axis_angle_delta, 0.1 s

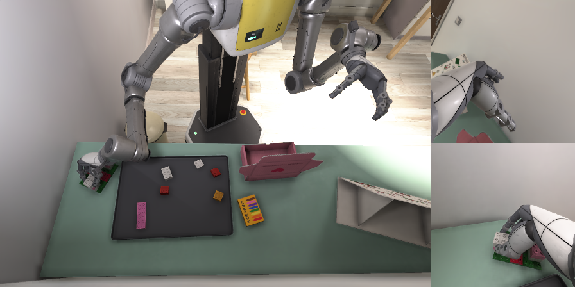R 229 -766 63, 31 -43 -85, -83 -55 -2, 15, tips 15 29 134, 19 72 136, 7 48 68, -11 46 60. L 525 16 440, 47 -86 -20, -88 -46 -10, 104, tips 9 10 133, 25 -112 135, 6 -113 135, -11 -113 131. Base. Camera 677 -520 943, -38 25 -89, 47 88 5

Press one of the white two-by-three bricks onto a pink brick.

right position: 0.0 -0.1 0.0; rotation: 0.89 0.43 0.17 0.2; gripper: 1.5; thumb: 0.0 0.0 0.0; index: 0.0 0.0 0.0; middle: 0.0 0.0 0.0; ring: 0.0 -0.1 0.1
left position: 0.0 -0.1 0.0; rotation: -0.50 -0.87 0.06 0.1
base: 0.0 0.0 0.0
